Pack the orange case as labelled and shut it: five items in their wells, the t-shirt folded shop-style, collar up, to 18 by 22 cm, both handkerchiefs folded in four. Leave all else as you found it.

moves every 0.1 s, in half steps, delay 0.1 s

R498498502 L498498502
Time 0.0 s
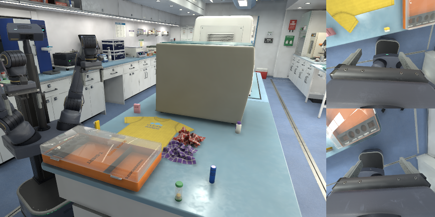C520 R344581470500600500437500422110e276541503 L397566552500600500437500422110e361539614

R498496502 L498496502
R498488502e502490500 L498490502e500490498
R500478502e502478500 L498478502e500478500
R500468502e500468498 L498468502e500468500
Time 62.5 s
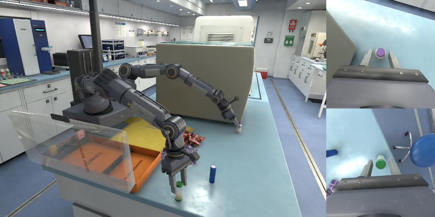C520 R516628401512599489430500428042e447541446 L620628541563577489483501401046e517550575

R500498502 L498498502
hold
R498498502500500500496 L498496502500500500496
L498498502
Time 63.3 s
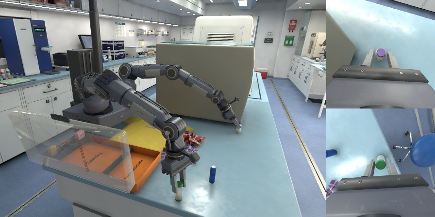C520 R516628401511599489431500428030e447541446 L621628541563577489483500401038e517550575

R500498502500500500496
L498498504500500500496
R498498504498500500496
L498498502500500500496
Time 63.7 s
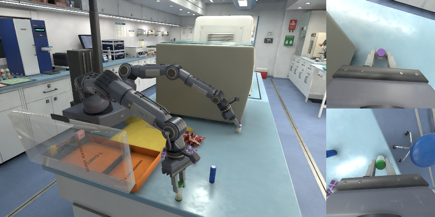C520 R517628401511599489431500428027e447541446 L621628541563577489483500401031e517550575

hold
hold
hold
hold
R498474504 L494480502
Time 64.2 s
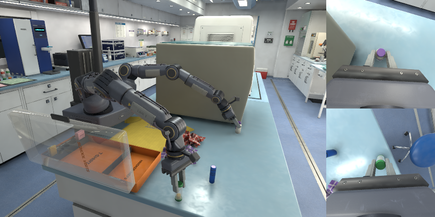C520 R516628401511599489431500428027e447541446 L621628541563577489483500401031e517551575

R495450508 L492460503
R485428517500504498500 L484440503500502500500
R470422528502508500500 L474438500500504500500
R451430541502516500500 L464444492500506500500
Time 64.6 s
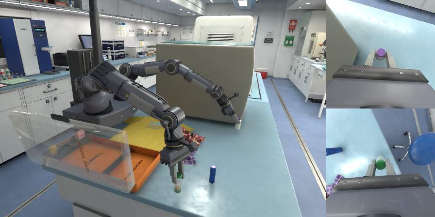C520 R513615404511599488428500430027e442529447 L618618541563576488481500402031e515538576

R438450552500520500500e445420512 L459460489500506500500
R428462555500520500500 L457470485500506500500
R424470555502520502500 L459476483500506500500
R420480555502522502500 L461482483500506500500
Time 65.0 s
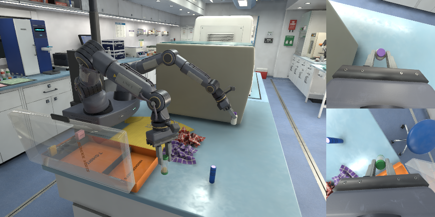C520 R499606416509599487419500442027e429511451 L609611537563576485477500403031e510526574

R416490553500522500500 L463486486500506500500
R414494553500526500500 L463488486500508500500
R413496548502528500500 L467490486500508500500
R413498548502530502500 L469494486500506502500
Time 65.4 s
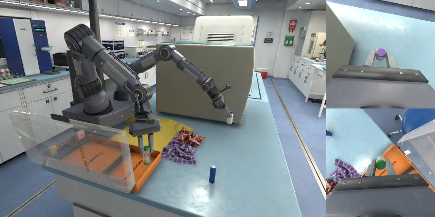C520 R478605428507599486408501461027e419498458 L601608534562577482471501404031e506520573

R415500547500530502500e460464529 L471494486500506502500
R413498546500530500500 L473494486498508500500
R413498544502528500500 L473494488498508500500
R411500546502528500500 L473494488500506500500
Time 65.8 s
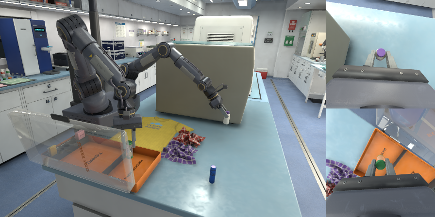C520 R462605436504599485402501480027e409490466 L595608531560577478467500406031e504516573

R411500544500530502500 L475494488500506500500
R411498542500530502500 L477496488500506500500
R413498540500528500500 L477496488500506500500
R411498538500528500500 L475496488500506500500
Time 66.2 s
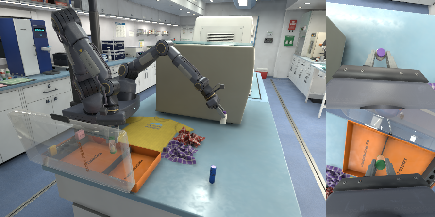C520 R443605445500599484400500502027e401484476 L590607528559577476462500407031e501513572

R409498540500530500500 L475496488500508500500
R407500538502530502500 L477500488500508500500
R408500534502530502500 L479498489500506500500
R406500532500530500500 L477498486500508500500
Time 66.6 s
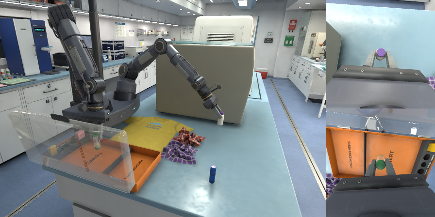C520 R423605453496599486403500525027e393480486 L585607525558577473457500409031e500511572

R404500532500530500500 L477498486500508500500
R404500530500530502500 L479498489500508500500
R406500528500530502500 L479498489498508500500
R406500528500532502500 L479498491498506500500
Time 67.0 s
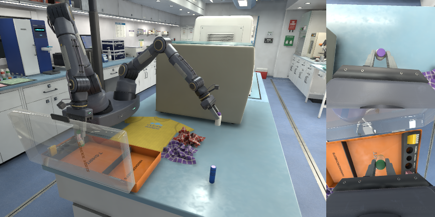C520 R402606459493599487411500546027e388477497 L581607521556577469452500412031e499510572

R404502530500532500500 L479500491500506500500
R410504530500530500500 L479498489500508500500
R416508531500530502500 L479498489500508500500
R434524526500520502500 L482498493500506500500
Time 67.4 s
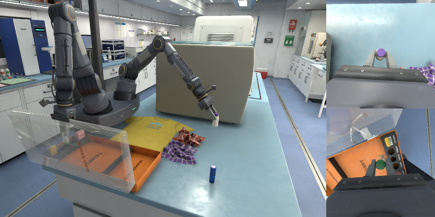C520 R383607466490599488425500566027e388476502 L576607519554577466447500415031e498509572

R455538519502510500500 L486498495500504500500
R475540508502504500500 L490498497
R490532501500502502500
R494520502
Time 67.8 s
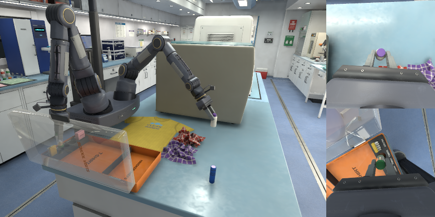C520 R377615468489599490428499569027e392480486 L574607518554577465446500416031e497508572

hold
hold
hold
hold
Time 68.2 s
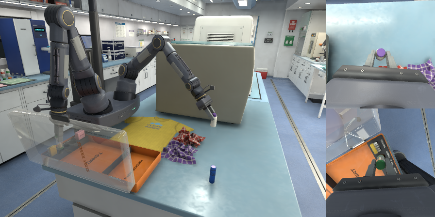C520 R377616468489599490428499569027e392481484 L575607518554577466446500416031e497508572

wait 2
R498500506
R495502510
R495504510
R496506506
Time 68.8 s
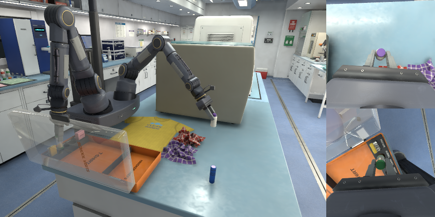C520 R377616469489599490428499569027e392481484 L575607518554577466446500416031e497508572

R498508502
R498510502
R498510502
R498510502
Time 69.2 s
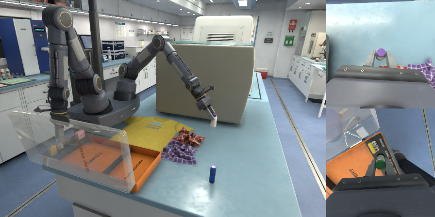C520 R377618469489599490428499569027e391483480 L575607518554577466446500416031e497508572

R498510502
R498510502
R498510502
R498510502e491510483
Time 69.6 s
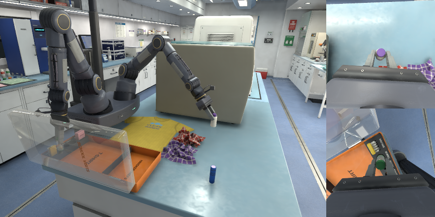C520 R376621469489599490428499569027e391485475 L575607518554577466446500416031e497508572

R500510502
R500510502
R500510504
R498510504
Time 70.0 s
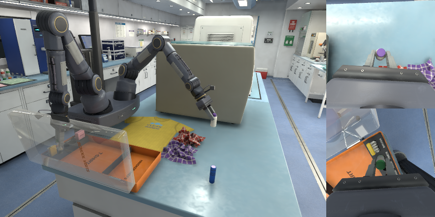C520 R377623469489599490428499569027e389488471 L575607518554577466446500416031e497508572

R498510504
R498510502
R500510502
R500510502
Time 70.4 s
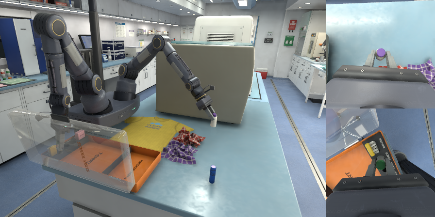C520 R376626469489599490428499569027e388491467 L575607518554577466446500416031e497508572

R500508502
R498498502
hold
hold
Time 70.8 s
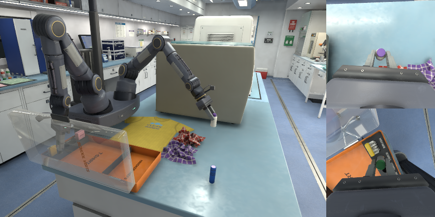C520 R376626469489599490428499569027e388490467 L575607518554577466446500416031e497508572

hold
hold
hold
R500500502498500500511
hold
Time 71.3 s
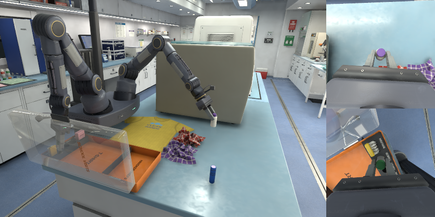C520 R376626469489599489428500569027e388491467 L575607518554577466446500416031e497508572

hold
hold
hold
hold
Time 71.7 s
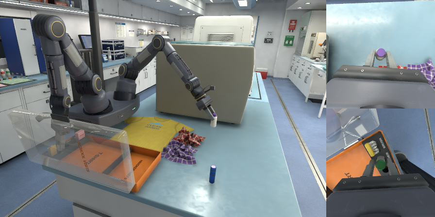C520 R377626469489599489428500569038e388491467 L575607518554577466446500416031e497508572

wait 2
R500474504
R500454504502500500500
R500464504
Re509492513
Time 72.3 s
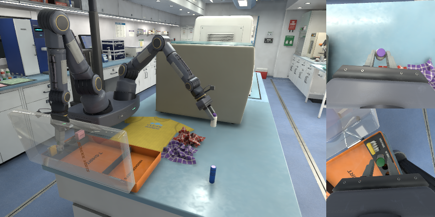C520 R377620470489599490428499569038e390484477 L575607518554577465446500416031e497508572

hold
Re512502493
hold
R502490502498498500500e511494509
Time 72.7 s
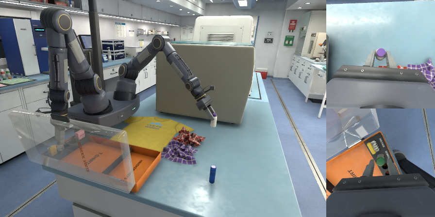C520 R377620469489599490428499569038e392484476 L575607518554577466446500416031e497508572

R514460499500494500500
R537436492500488498500
R561444484500484500500
R578464475500482502503
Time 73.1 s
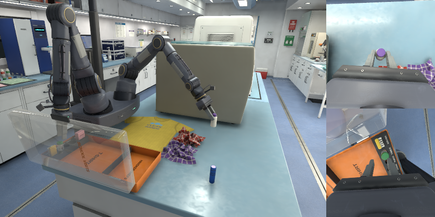C520 R385610467490599489423499563038e389477496 L574607518554577465446500416031e497508572

R590478470500478500500
R592486472500474498500
R590492476498470498500
R584494479496468498500
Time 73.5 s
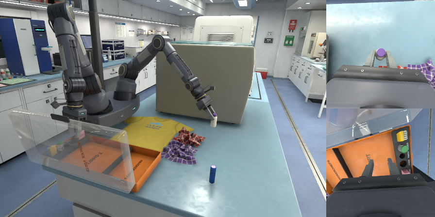C520 R404607461492599487412499547041e388478495 L575607518554577466446500416031e497508572

R579494481496466498500
R579494481496466500500
R579496483496466500500
R577496485496466498503
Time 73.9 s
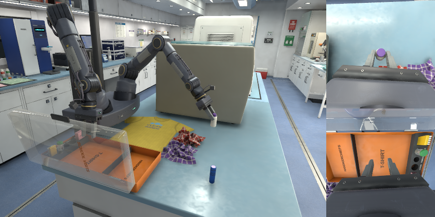C520 R422606456496598482403500524041e392479487 L575607518554577466446500416031e497508572

R577496485498464498500
R577496485498466500500
R577496487496466500500
R579496487496466498500
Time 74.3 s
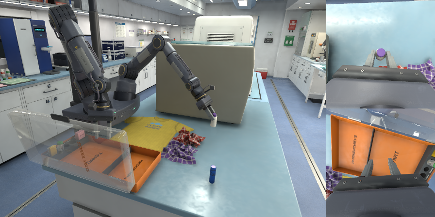C520 R441605452502598480400500494044e398482480 L575607518554577466446500416031e497508572

R577496487496466498500
R581496485496466500500
R585496486496466500500e546516475
R587498486496466498500
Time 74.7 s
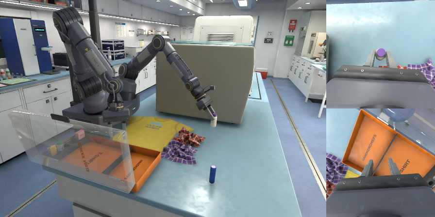C520 R459605448507597478405500469044e407485474 L575607518554577466446500416031e497508572

R589498486496468498500
R595498484494470498503
R599498484494472496500
R601498485494472496500
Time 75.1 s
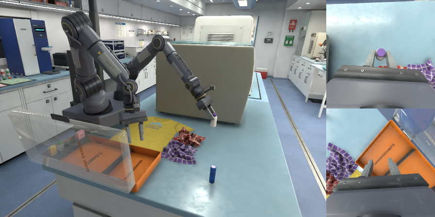C520 R477605445513597478413500451047e417490468 L575607518554577466446500416031e497508572

R601498487496474494500
R601500489496474494500
R599500488494474496500e552542471
R599502486494476496500
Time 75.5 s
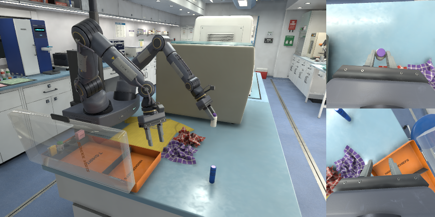C520 R500605442520595478424501434047e428498462 L575607518554577465446500416031e497508572

R597502482494476496503
R599502482494474496500
R597504482496474496500
R594506478496476494500
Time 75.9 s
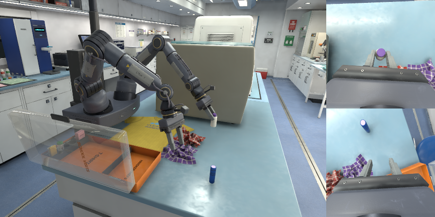C520 R522606438526594480438500421050e440509458 L575607518554577466446500416031e497507572

R594512474496482494500
R590520474496488496500
R576526475498492498500
R559526480498496498500e546572499
